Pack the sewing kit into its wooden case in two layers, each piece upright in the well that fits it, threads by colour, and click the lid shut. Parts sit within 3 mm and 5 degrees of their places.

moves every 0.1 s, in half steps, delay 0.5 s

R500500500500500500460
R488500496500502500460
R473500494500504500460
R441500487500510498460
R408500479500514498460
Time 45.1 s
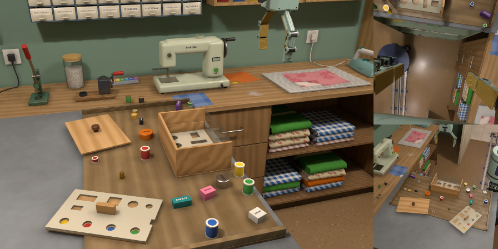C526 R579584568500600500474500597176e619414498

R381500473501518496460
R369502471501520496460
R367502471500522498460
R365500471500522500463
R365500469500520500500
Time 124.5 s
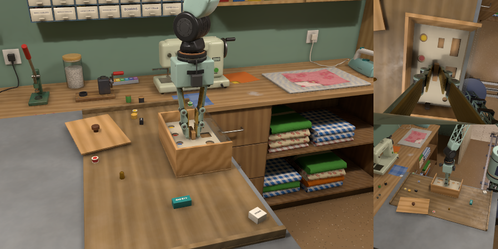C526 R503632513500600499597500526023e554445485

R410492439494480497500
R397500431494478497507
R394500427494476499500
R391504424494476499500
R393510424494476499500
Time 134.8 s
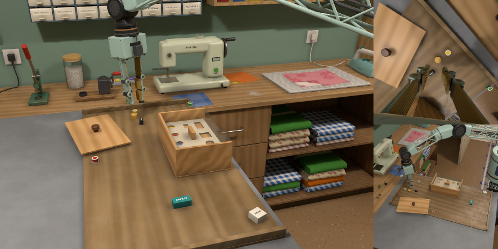C526 R447630581506600495563500578040e533507518

hold
R500514500
R500526500
R500536500
R500532500
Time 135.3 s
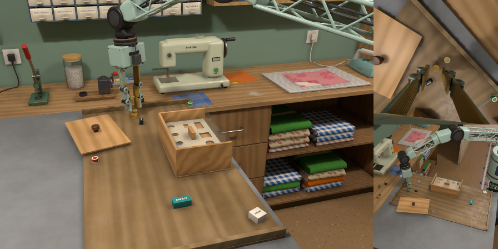C526 R445637584504600496563500578040e531517520

R500524500
R500516500
R500508500
hold
hold
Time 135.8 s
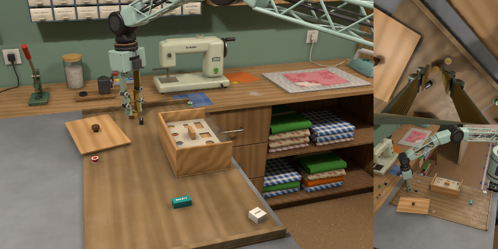C526 R445643583504600496563500578040e531519520

R500500500502500500482
hold
hold
hold
hold
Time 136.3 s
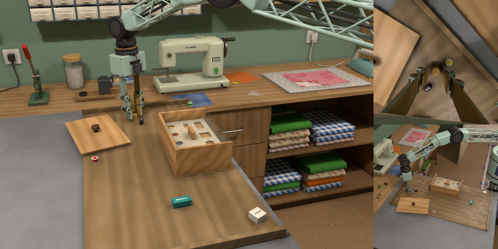C526 R445646583504600497563500578040e531521520

hold
hold
R500500500500500500496
hold
hold
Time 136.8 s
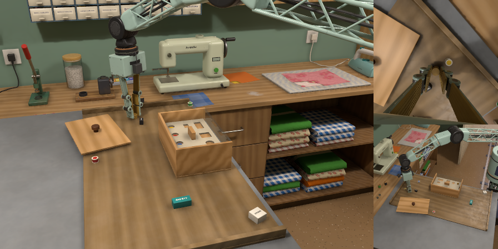C526 R445646583504600497563499578025e531520520

R500480500
R505456497
R517420482500496500500
R529400468498490500500
R542400452498486500500
R551418443498484498500
R559440432499480496500
R572456418497476495500
R581474408497472495500
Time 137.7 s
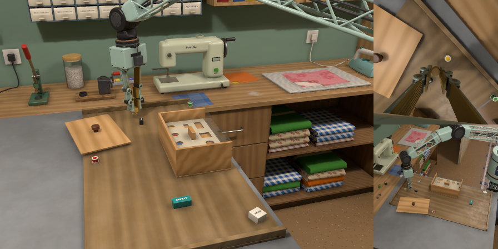C526 R447635581503600498561500579025e532511519

R591490401497470495500
R593498399497470495500
R593500399497470493500
R591500397497470493500
R591500397495470493500
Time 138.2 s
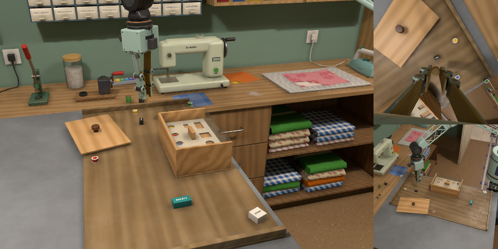C526 R462618564502600499546500589025e542476508

R593502397495470493500
R591500399495470495500
R591500399497470495500
R588500405497472495500
R581506412497474495500
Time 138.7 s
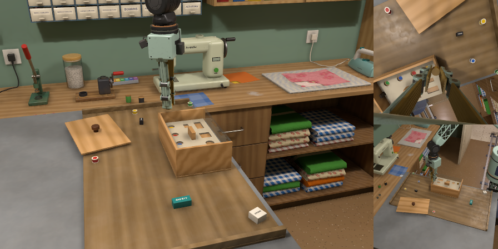C526 R486617538503600501521498598025e553451494

R564514427497478493500
R547528449497484493500
R525548470497490495500
R510558487496496497500
R503546496
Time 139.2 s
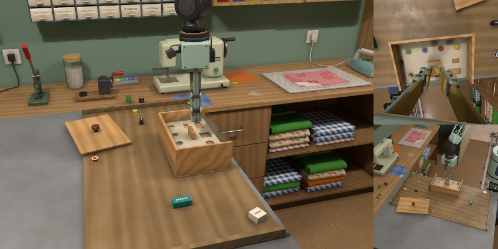C526 R509617513503600502495498600025e563435481

R502524500
hold
R500502500
hold
hold
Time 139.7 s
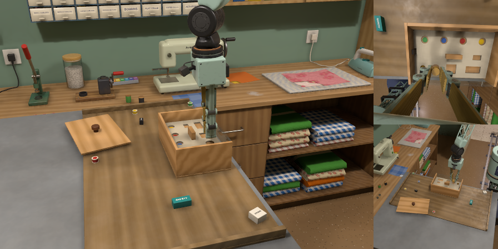C526 R517627503505600501485500599025e560436477

R500502500
R500506500
R500510500
R500512500
R500512500
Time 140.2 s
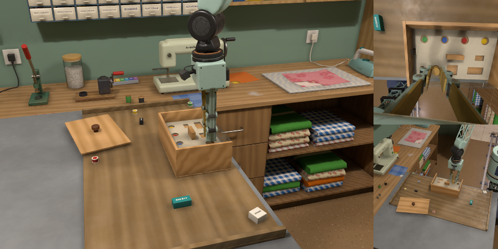C526 R518629503505600501485500599025e558438479

R500510500
R500508500
hold
R500502500
hold
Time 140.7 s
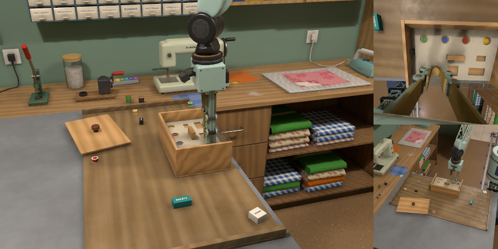C526 R518631503505600501485500599025e557439479

hold
R500500500500498500510
R500500500500498500507
R500500500500500500500
hold
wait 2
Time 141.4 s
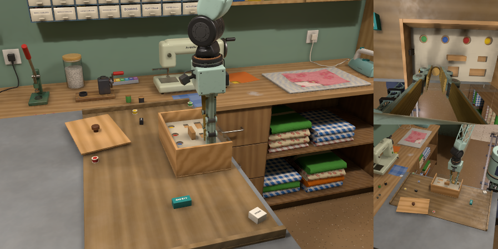C526 R518632503505600501485500599025e556440480

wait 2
R500478500
R503456496
R507434481500496498500
R512432459501492496500
R524454427501486492500
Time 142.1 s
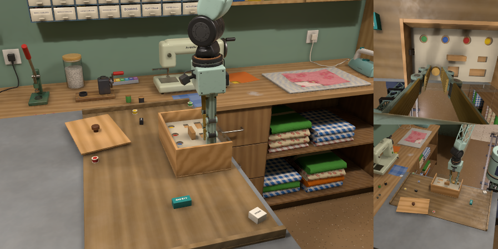C526 R518632503505600501484500599032e556440480

R535480396502482488500
R540500375502478484500
R543500367502476484515
R546502365502476486500
R546504365502476486500
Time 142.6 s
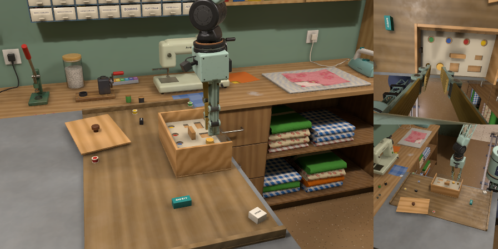C526 R519619498506600502480499598032e563432474

R545504367502476486500
R542504373502478486500
R541526379502480486500
R540554387502480486500
R533576408500484490500
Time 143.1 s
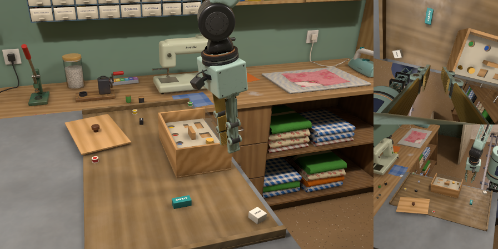C526 R530618466515598508461498592042e562426451

R525580433499488492500
R514562464
R507538483
R503514496
hold
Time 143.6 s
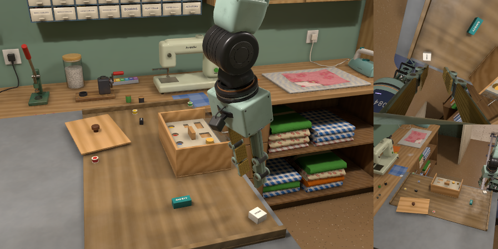C526 R540625435523596519443498582047e555429423

R500502500
hold
hold
R500512500
R502524502498500500500
